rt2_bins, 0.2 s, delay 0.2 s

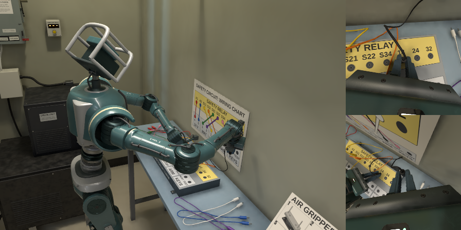R 590 -254 1077, 34 42 -84, 72 -69 -6, 13. L 496 -104 922, 56 -19 -81, -33 -94 -1, 12. Base. Camera -130 -1184 1774, 37 83 -42, 92 -39 3

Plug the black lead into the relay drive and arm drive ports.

0 128 128 128 128 128 128 255 128 128 132 127 128 128 192 128 128 128
